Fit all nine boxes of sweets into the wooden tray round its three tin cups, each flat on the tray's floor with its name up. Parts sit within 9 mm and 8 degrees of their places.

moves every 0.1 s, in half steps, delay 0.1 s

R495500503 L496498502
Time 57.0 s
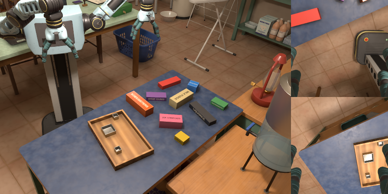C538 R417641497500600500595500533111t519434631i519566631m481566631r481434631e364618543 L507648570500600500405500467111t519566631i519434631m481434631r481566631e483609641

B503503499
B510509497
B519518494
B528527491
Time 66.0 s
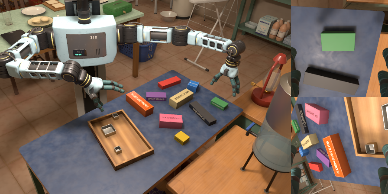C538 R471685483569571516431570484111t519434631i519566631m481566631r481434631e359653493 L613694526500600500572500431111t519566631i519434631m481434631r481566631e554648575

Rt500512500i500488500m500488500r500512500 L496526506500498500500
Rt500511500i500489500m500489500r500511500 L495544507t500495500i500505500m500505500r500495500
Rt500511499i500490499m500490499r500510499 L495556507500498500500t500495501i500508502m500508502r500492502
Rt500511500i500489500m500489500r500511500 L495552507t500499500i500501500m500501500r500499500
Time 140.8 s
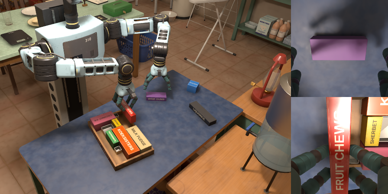C538 R487699486501600500414501448020t519482630i519518630m481518630r481482630e412637465 L527705537500600500600500501111t519566631i519434631m481434631r481566631e529650614

R496500497498500501500
hold
hold
hold
hold
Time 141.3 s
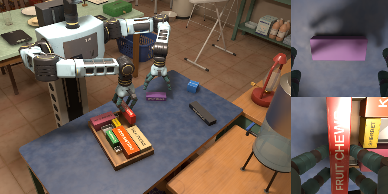C538 R486699486500600499414500448020t519482630i519518630m481518630r481482630e413637465 L527705537500600500600500501111t519566631i519434631m481434631r481566631e529650614

hold
R496498502 L497498499
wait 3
R496504500
R495510498499500498500
R495520498
R496526497498500501500
R502532499492500511500
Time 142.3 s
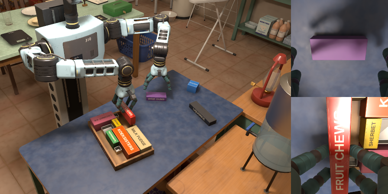C538 R486702486501600499414500448020t519482630i519518630m481518630r481482630e413638465 L527705537500600500600500501111t519566631i519434631m481434631r481566631e529650614

R507534501488500520500
R505530502488500520500
R504522503
R502510504
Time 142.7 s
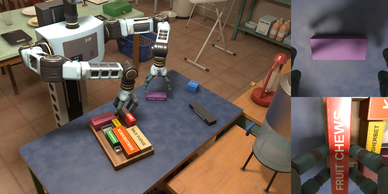C538 R487707485491599494415489449020t519482630i519518630m481518630r481482630e419640469 L527705537500600500600500501111t519566631i519434631m481434631r481566631e529650614

R502506504
R501506502504500494500 L496498500
R496508500507500487500
R492516497510500484500
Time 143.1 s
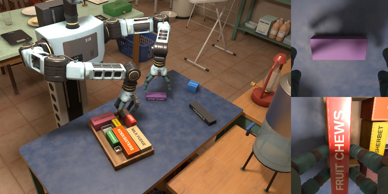C538 R488709486492599494415490449020t519482630i519519630m481518630r481482630e419641469 L527705537500600500600500501111t519566631i519434631m481434631r481566631e529650614

R487522497511500481500
R488524499
R492522502
hold
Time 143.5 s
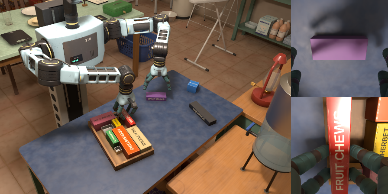C538 R487712485500600499414500448020t519482630i519518630m481518630r481482630e414643465 L526705537500600500600500501111t519566631i519434631m481434631r481566631e529650614

R496506502
hold
hold
Rt500505498i500492497m500492497r500508497 L497518499
R497498499t500501500i500501500m500501500r500501500 L497542499500498500500
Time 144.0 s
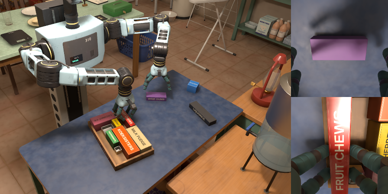C538 R486713486501600499414500448020t519482630i519518630m481518630r481482630e414643464 L527705537500600500600500501111t519566631i519434631m481434631r481566631e529650614

R497496499t500498500i500502500m500502500r500498500 L497566499
R497492499t500496500i500503500m500503500r500496500 L496578500
R497476499i500502500m500502500r500497500 L496572500
R498458501502498499500 L496556500
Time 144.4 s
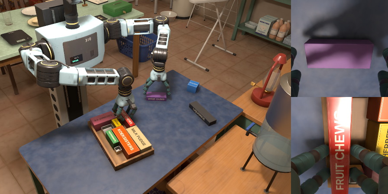C538 R486713486501600499414500448027t519478630i519522631m481521630r481479630e414643464 L526716537500600500600500502111t519566631i519434631m481434631r481566631e530654613

R503444505509494496500i500502500m500502500r500498500 L496532502
R510436511517486489500t500498500i500502500 L498514501
R520434517531476482500t500498501m500502501r500498501
R530434525542464472500
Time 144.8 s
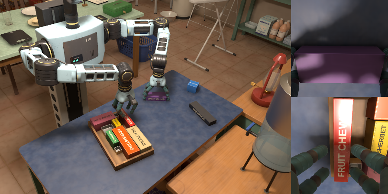C538 R488704487504600505417506445031t519476630i519524631m481523630r481477630e411641463 L526722537500600500600500502111t519566631i519434631m481434631r481566631e530655613

R539436529553454462500
R545436531559448453500i500501500m500501500 Lt500500501
R547438535558450446500
R547442535553456444500 Lr500499500
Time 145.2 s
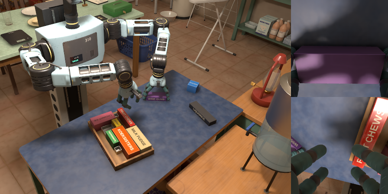C538 R495693493519591537438540432033t519475631i519524631m481525631r481475631e409648460 L526722537500600500600500502111t519567631i519434631m481434631r481566631e530655613

R541448533543466452500 Lt500499500
R534456528530476462500
R523470520520486477500
Lt500499500
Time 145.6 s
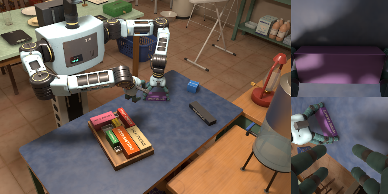C538 R502685498530574561465568435033t519475631i519525631m481525631r481475631e410655460 L526722537500600500600500502111t519566631i519434631m481434631r481566631e530655613

Li500501500
hold
hold
Lt500497501i500504501m500504501r500496501
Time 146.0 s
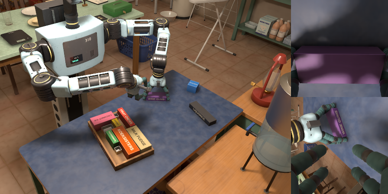C538 R503683499531571563468571437033t519475631i519525631m481525631r481475631e410656460 L526722537500600500600500502111t519565631i519436631m481435631r481564631e530655613

Lt500493502i500510503m500510503r500489503
L498498501i500509503
L498484501r500491503
L496464500t500495502i500508503m500509503
L495438498t500494502i500510503m500510503r500490503
L493420495496502502500t500493502i500511503m500512503r500489503
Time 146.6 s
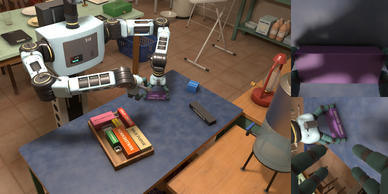C538 R503683499531571563468571437033t519475631i519525631m481525631r481475631e410656460 L526717537500600500600500502110t519563632i519437632m481437632r481563632e530654613

L488416486485510505500t500492502i500513503m500513503r500487503
L481422476474518511500t500491503i500514504m500514504r500486504
L471432461459528516500t500491503i500515504m500515504r500484504
L462442447445534521500t500490503i500516504m500517504r500483504
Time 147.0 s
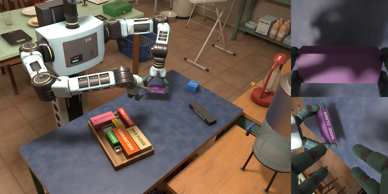C538 R503683499531571563468571437033t519475631i519525631m481525631r481475631e410656460 L524704533494599488600505493108t519562632i519438632m481438632r481562632e529652616

L455456437436540519500t500489503i500518504m500519504r500482504
L453466432428540518500t500488503i500520504m500520504r500480504e489512537
L449474429428538514500
L451478429432532512500
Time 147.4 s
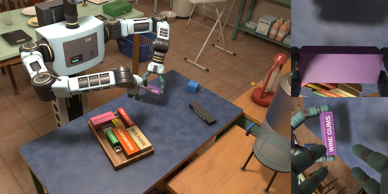C538 R503683499531571563468571437033t519475631i519525631m481525631r481475631e410655460 L516698521478587456594508468106t519562632i519439632m481439632r481561632e527653622

L454484436445526507500
L462488447460518505500
L474492466474510502500
hold
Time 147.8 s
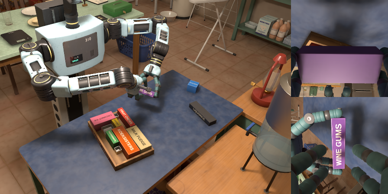C538 R503683499531571563468571437033t519475631i519525631m481525631r481475631e410655460 L510695512469572438590501456106t519562632i519439633m481439632r481561632e527656622

hold
hold
hold
R502510508t500495500i500505500m500505500r500495500
R504524518501502497500
